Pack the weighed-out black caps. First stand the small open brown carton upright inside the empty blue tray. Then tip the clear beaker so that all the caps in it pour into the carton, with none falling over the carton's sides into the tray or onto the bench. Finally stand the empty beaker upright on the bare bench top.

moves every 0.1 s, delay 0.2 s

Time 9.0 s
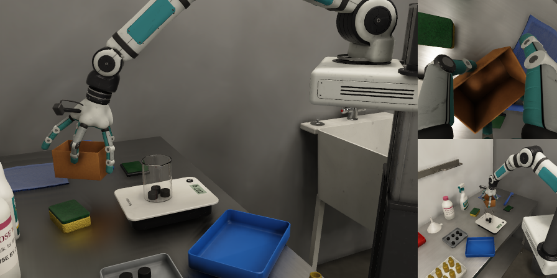C518 R417589497466594497509507599102t500457645i586472647m540555648r462553647l414472646e520469508

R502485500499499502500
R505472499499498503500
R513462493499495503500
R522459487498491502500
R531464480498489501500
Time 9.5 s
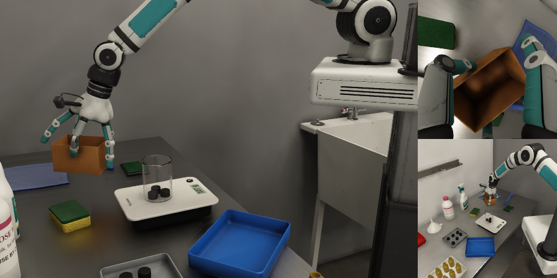C518 R417583496464593495508508599102t500457645i586472647m540555648r462553647l414472646e522464509

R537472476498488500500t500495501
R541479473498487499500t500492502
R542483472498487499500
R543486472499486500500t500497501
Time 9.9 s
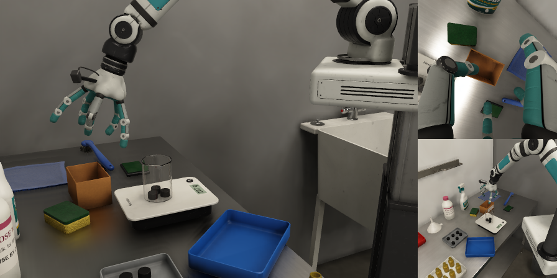C518 R429568488463592487492510599090t500462644i586472647m537550648r465548647l414472646e533448508

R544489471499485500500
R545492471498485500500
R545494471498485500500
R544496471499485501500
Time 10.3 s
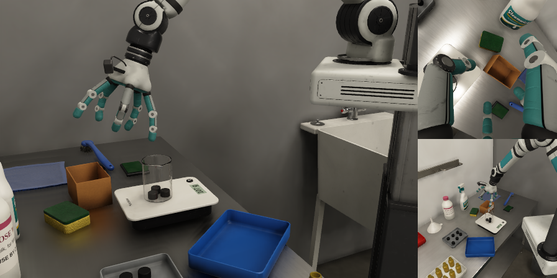C518 R445562477466592480474512596095t500455646i586472647m536550648r466548647l414472646e544437505

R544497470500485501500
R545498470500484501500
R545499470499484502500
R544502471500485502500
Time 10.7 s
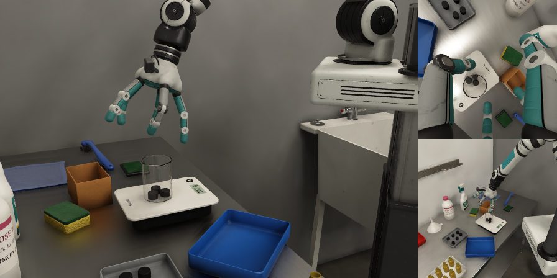C518 R466560462471591471451512586095t500454646i586472647m536550648r466548647l414472646e554431502

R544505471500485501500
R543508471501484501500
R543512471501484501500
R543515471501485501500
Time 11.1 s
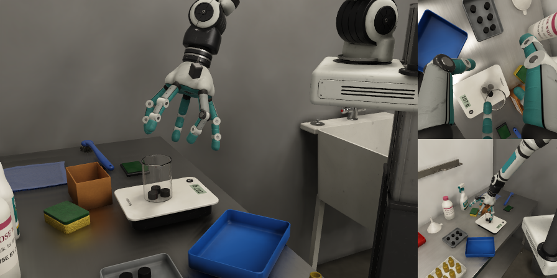C518 R485561448476590465432510573095t500454646i586472647m536550648r466548647l414472646e561428499

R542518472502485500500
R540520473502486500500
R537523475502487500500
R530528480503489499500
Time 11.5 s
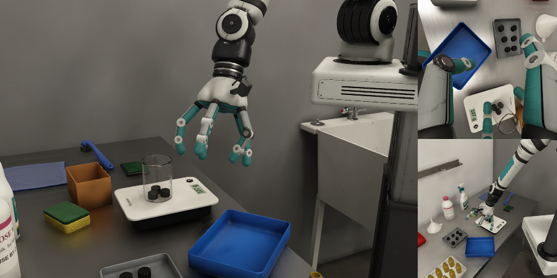C518 R504568435483591462417507555095t500454646i586472647m536550648r466548647l414472646e564428493

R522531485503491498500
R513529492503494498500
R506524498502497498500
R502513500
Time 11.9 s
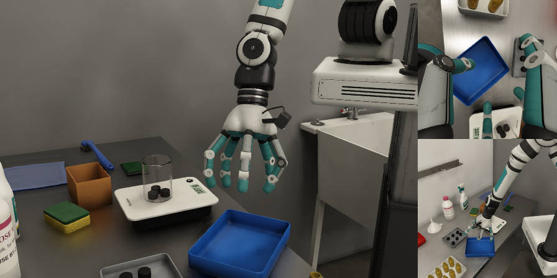C518 R517580426490593464409506541095t500454646i586472647m536550648r466548647l414472646e561434482

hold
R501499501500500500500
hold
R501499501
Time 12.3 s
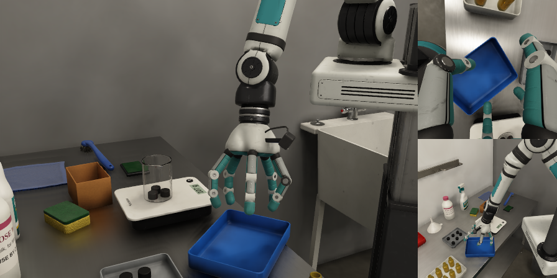C518 R518587425493594466408507539095t500454646i586472647m536550648r466548647l414472646e558438478

Rt500490501i502499499m504506500r496506500
Ri498501501m504505500l501500500
Rt500490501m503505500r496506500
Rt500493500i497501501m502504500r495506499l501500500
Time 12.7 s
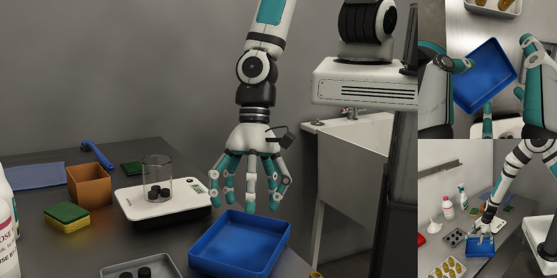C518 R518587425493594466408507539095t500454646i586472647m537550648r466548647l414472646e558438478

Rt500494500m502503500r496505499l502501500
Rm502503500
Rt500497500i499500500m502502500r498503500l502501500
Ri499500500m502502500l503501500
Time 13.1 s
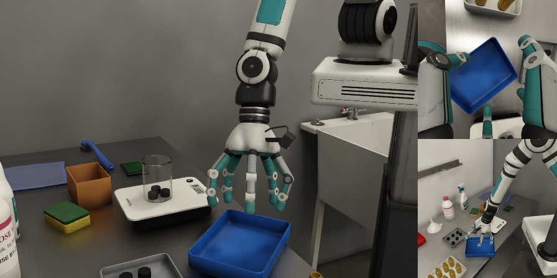C518 R518587425493594466408507539117t500441647i583473648m541557648r459556647l415472646e558438478

Ri498501500m502502500
Rt500499501r499502500l503501501
Rt500499501i498501500m501502500r499502500l504501501
Rt500498500i497501500m501502500r498502500
Rt500497500m501502500
Ri497501500m501502500l502501500
Ri497501501m501502500r499501500
R501500501t500499501i496501501m501502500l502501500
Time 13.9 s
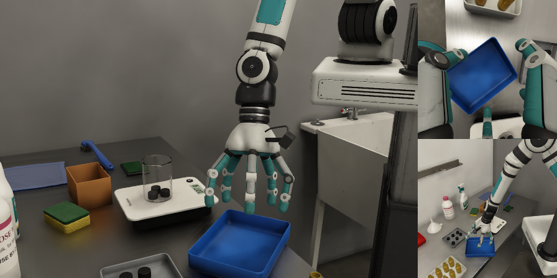C518 R518587425493594466408507539129t500435648i577475648m545562648r456561647l423475647e558438478

Rt500499501m501502500r499501500l502500500
Rt500498501m502502500r499502500l502500500
Rt500497500
Rt500497500i499500500m502501500l502501500
Rt500497500m501502500r499501500
R497496504500501500500t500491500i495502500m503505500r497504500l504501500
R489490509499503500500t500491500m503505499r497504500
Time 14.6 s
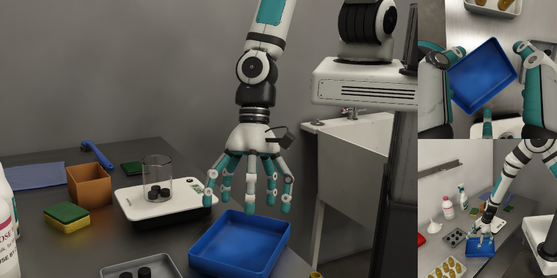C518 R518587425493594466408507539136t500431649i573476649m547565648r454563647l427476647e558438478

R480483516498505500500t500492500i495502500m504505499r497504500
R472477521497507500500t500492499i495501499m503504499r498503500
R467473524497508500500t500492499i495501499
R465471525498508500500t500492499i496501499
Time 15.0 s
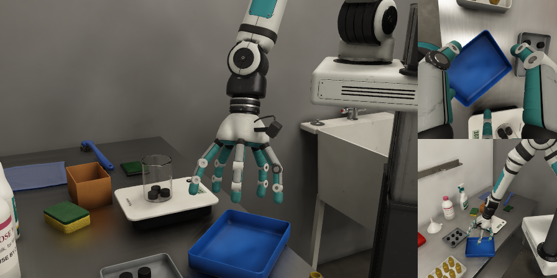C518 R512582430491593465410508544152t500421649i568478649m551571647r451568647l430477647e557436482

R464472526499508500500t500494499i495502499
R463475526500509500500t500496499
R462479527501509499500
R460482527502509499500
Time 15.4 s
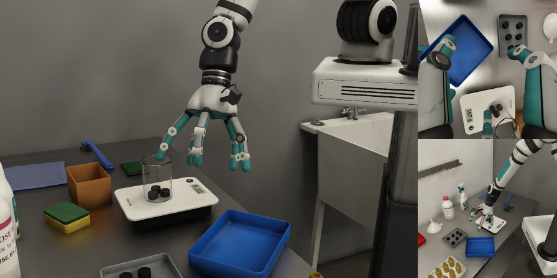C518 R496570440487592463416510554158t500411647i562480647m553573647r450570647l430477647e558431493

R458486528504510499500
R458489529505510499500
R458491529506510500500
R458493529507511500500
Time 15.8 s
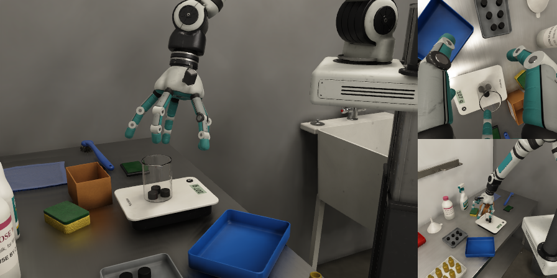C518 R478563452484594469425509566158t500410647i561480647m553573647r450570647l430477647e555431498

R459495528508511500500
R459497528509511501500
R458500528510512502500
R458504528510512503500
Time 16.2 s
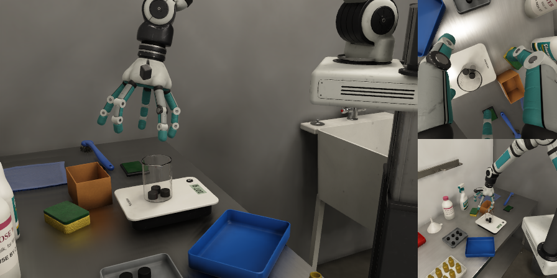C518 R459561465481597482436502577158t500410647i561480647m553573647r450570647l430477647e548436500

R459508528510512503500
R460511528510512503500
R461515526510512504500
R462519525509511505500
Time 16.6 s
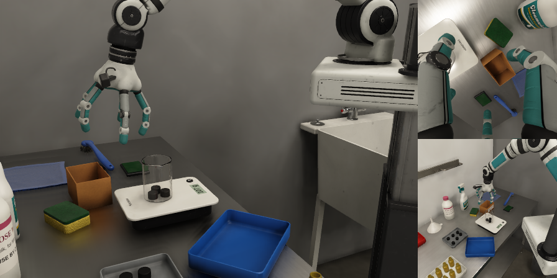C518 R440564478477597500452488587158t500410647i561480647m553573647r450570647l430477647e538444500

R468525522508510504500
R477530516507508502500
R487532509506505501500
R495528503504503501500
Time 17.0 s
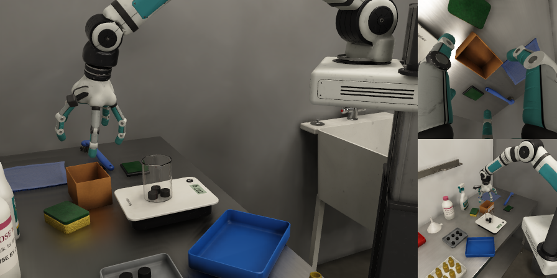C518 R424573488474595517467475591158t500410647i561480647m553573647r450570647l430477647e527459499

R500519501
hold
R502500501
hold
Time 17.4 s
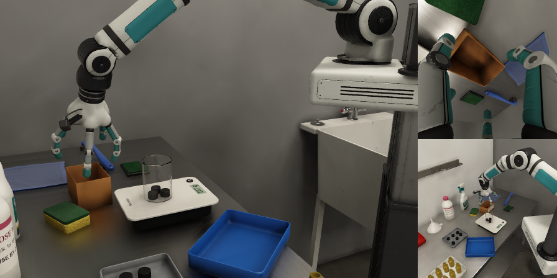C518 R421584490474594522471470591158t500410647i561480647m553573647r450570647l430477647e521470497

hold
R501499500
R501500500t500499500
R501507500
R502516500
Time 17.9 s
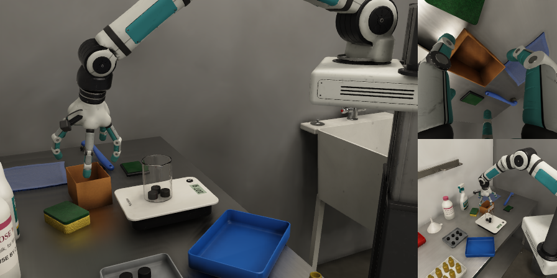C518 R421584490474594522470470591158t500410647i561480647m553573647r450570647l430477647e521470497

R502524500
R502528500500500500500
R502528500
R501524500
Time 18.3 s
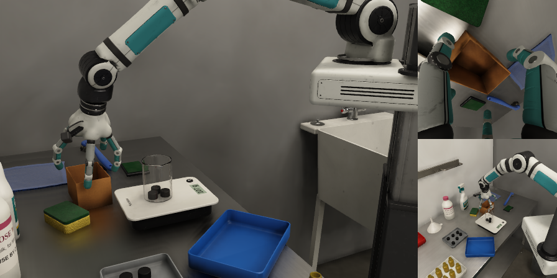C518 R421592490474594522470470591158t500409647i561480647m553573647r450570647l430477647e520474497

R502519501
R502513501
R502506501
hold
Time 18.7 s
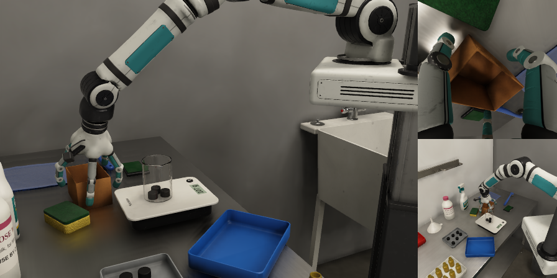C518 R421603490474594522470470591158t500409647i561480647m553573647r450570647l430477647e517482496

hold
R501499500
hold
Rt500500499i493502500r500500499l506502501
Rr503496501l507503501
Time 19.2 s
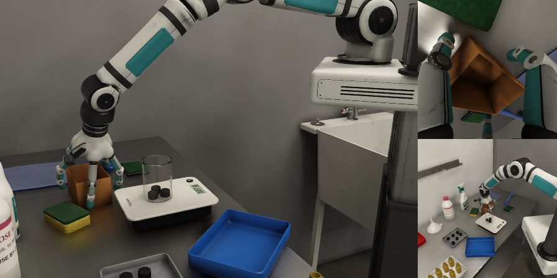C518 R421604490474594522470470591158t500409647i561480647m553573647r450570647l430477647e517483496

Ri493502500l507503501
Ri493502500r503495502l507503501
Rt500500501i493502500r503496501l507502501
Rt500501501i494502500l507502501
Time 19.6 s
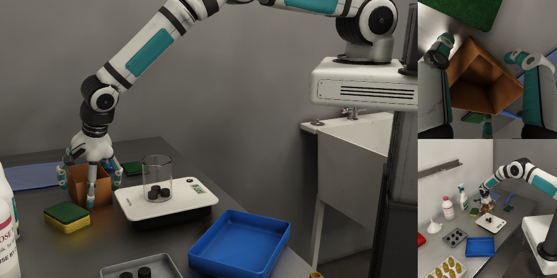C518 R421604490474594522470470591158t500409646i554482647m553573647r452567647l436479648e517483496

Rt500499500i494502500l505502500
Ri494502500r501498500
Ri495502500r501498500
Ri494502499r501498500l503500500
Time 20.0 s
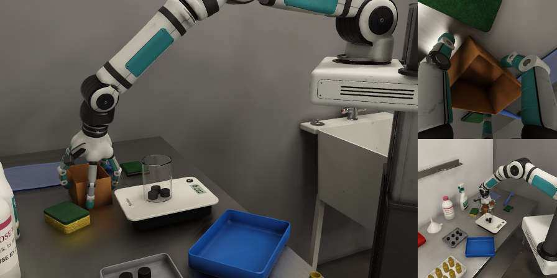C518 R421604490474594522470470591157t500409647i547484647m553573647r454563648l443482649e517483496

Rt500499500i493502499r501498500
Rr501498500
Ri493501499r502498500
Ri493500499
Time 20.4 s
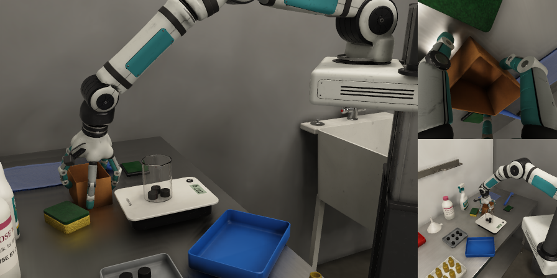C518 R421604490474594522470470591156t500407646i544486647m553573647r455561648l443482649e517483496

Rr502498500
R502498501
hold
hold
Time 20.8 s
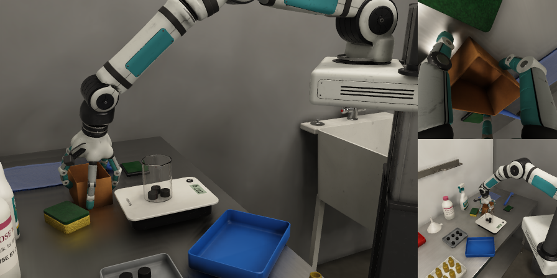C518 R421604490474594522470470591156t500407646i543486647m553573647r456560648l443482649e517483496

hold
R502491500
R502483500
R501475500
R501471501
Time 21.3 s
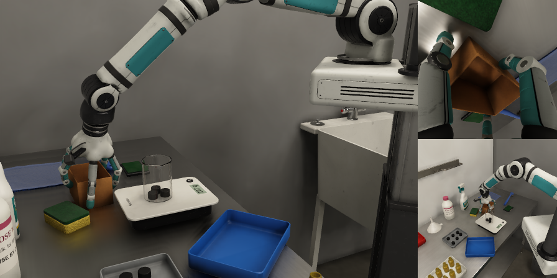C518 R421603490474594522470470591156t500407646i543485647m553573647r456560648l442482649e517482496

R501472501
R502477501
R502486501
hold
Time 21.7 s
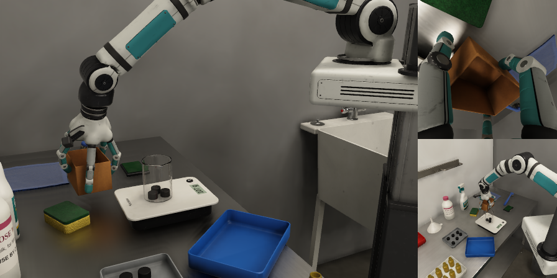C518 R421592490474594522470470591156t500407646i543485647m553573647r456560648l442482649e519475497

hold
hold
R503485500500497500500
R506470499500494500500
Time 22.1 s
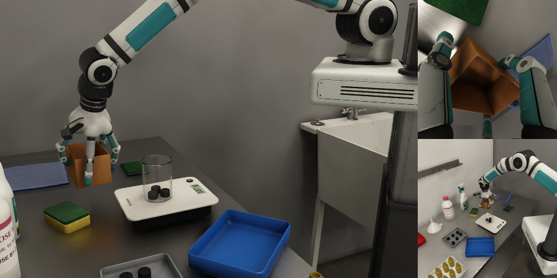C518 R421589490474594522470470591156t500407646i543485647m553573647r456560648l442482649e520473497

R514460496500489500500
R525459493500484500500
R533464490500482500500
R537473488500482499500
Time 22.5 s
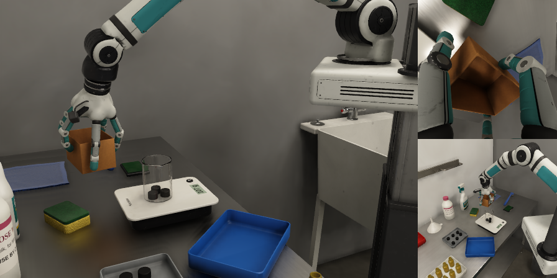C518 R425576488472594519459470586156t500407646i543485647m553573647r456560648l442482649e524463498

R538481487500481499500
R538485487500481500500
R537488488500481500500
R536490487500481499500
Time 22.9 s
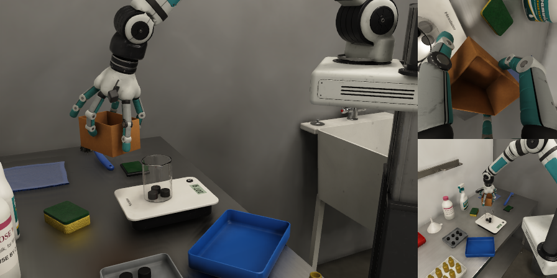C518 R439566483468594511439470573156t500407646i543485647m553573647r456560648l442482649e537446499

R535492485500482499500
R534494485500482500500
R532495484499481500500
R531495483499481499500
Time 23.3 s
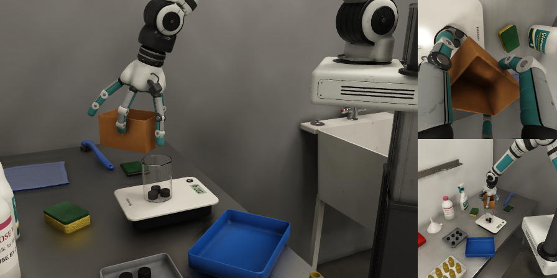C518 R456562476466594501419470551156t500407646i543485647m553573647r456560648l442482649e548436500

R531496483500481499500
R531498483500481500500
R530498483500481500500
R530498483500481500500
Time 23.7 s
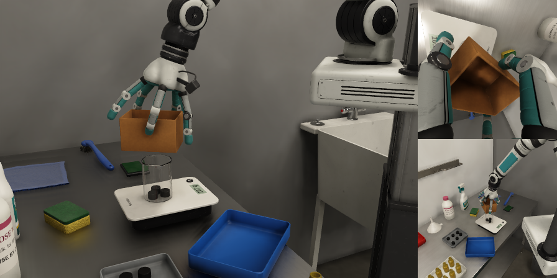C518 R469561468467594491408470526156t500407646i543485647m553573647r456560648l442482649e556430500

R530499482500481500500
R530499481500481499500
R530501480500481499500
R529502480499481500500
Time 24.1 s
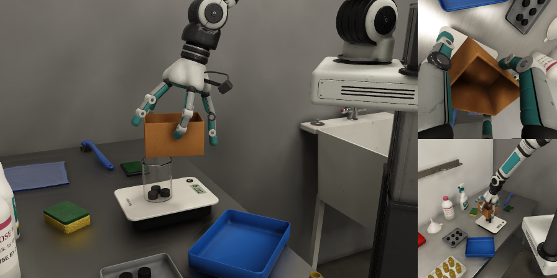C518 R481561460471594483405470499156t500407646i543485647m553573647r456560648l442482649e562427500

R528505479499481500500
R527506478500481500500
R527509476500481500500
R527511475500481500500
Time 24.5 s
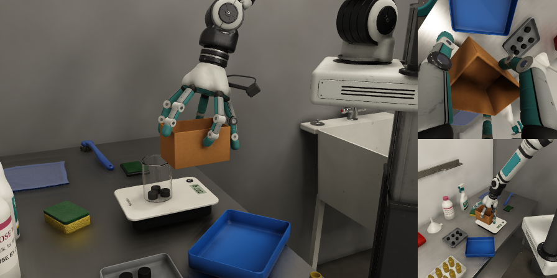C518 R494563450477594475409470472156t500407646i543485647m553573647r456560648l442482649e566426499

R527513474500481499500
R528515473500481499500
R528518472499481500500
R527521472499481500500
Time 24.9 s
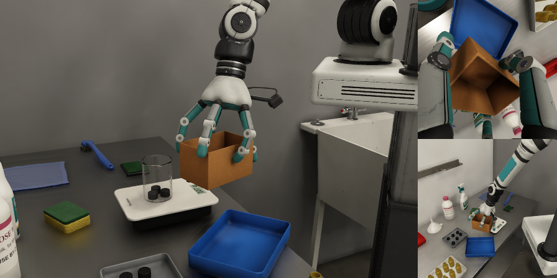C518 R505568439485594470420471447156t500407646i543485647m553573647r456560648l442482649e565427494

R523527476500483500500
R518531481500485500500
R511530489499490500500
R505524496499494500500
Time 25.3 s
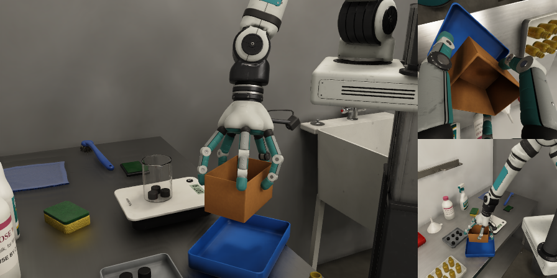C518 R516579427494594468437471428156t500407646i543485647m553573647r456560648l442482649e562432484

R502513500
hold
R501499502
hold
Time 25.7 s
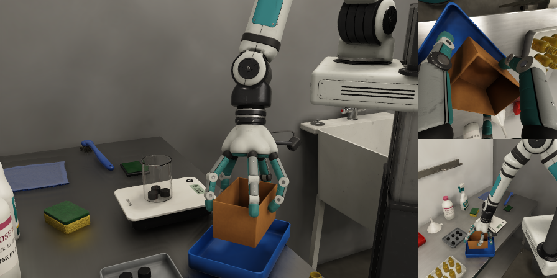C518 R518588425496594466443471424156t500407646i543485647m553573647r456560648l442482649e556439478

hold
R501508498
R501518496
R500523497
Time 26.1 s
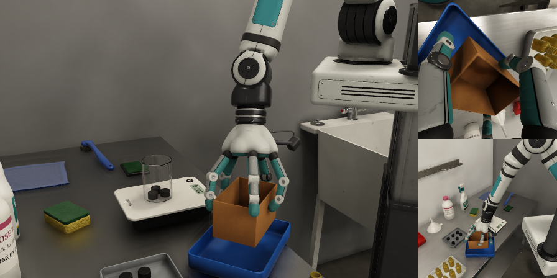C518 R518588425496594466442470424156t500407646i543485647m553573647r456560648l442482649e556439478

R500522499
R501519501
R501516501
R501512501
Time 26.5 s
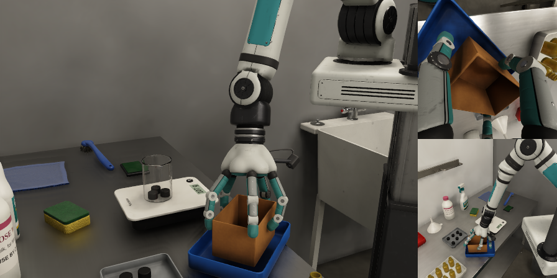C518 R518598423497594467442471424156t500407646i543485647m553573647r456560648l442482649e552445473

R502508501
R502504501
hold
hold
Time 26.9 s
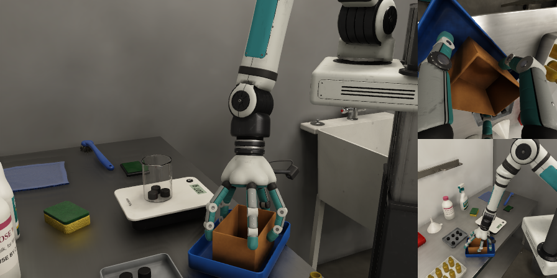C518 R518603423496594466442471424156t500407646i543485647m553573647r456560648l442482649e549449471

Ri506498501r500501501l493498500
Ri507498501r500500501
Rl493498500
Rt500499500i507498501r498502500l493497499
Ri507498501r497504499l493497499
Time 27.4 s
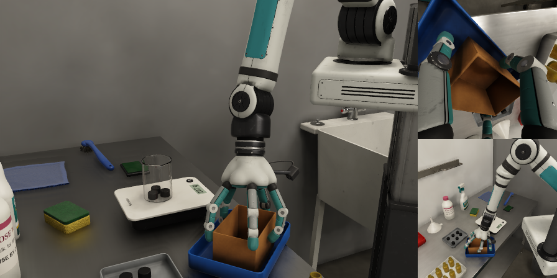C518 R518603423496594466442471424156t500407646i546484648m553573647r456560649l438481649e549450471

Ri507498501r496505499
Ri507498500r497505499l496498499
Ri507498500r497505499
Ri507498500r497504499l498499499
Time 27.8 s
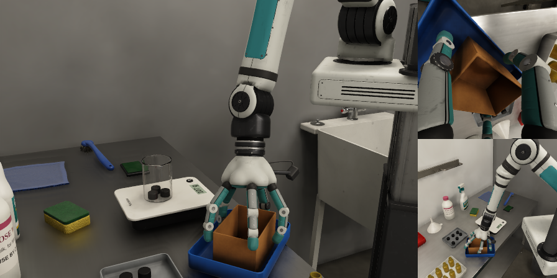C518 R518603423496594466442471424158t500406646i554482649m553573647r454563648l431478648e549450471

Rt500500499i507498499r498503499l499500499
Ri506499499
Rt500502500i506499499
R501497501t500504501i508498498
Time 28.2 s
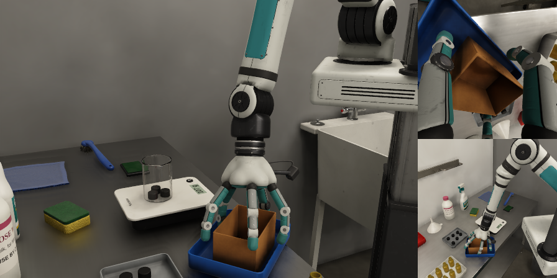C518 R518603423496594466442471424158t500406646i562479649m553573647r450568647l428477647e549450471

R501488501
R501477501
R501468502
R501464502
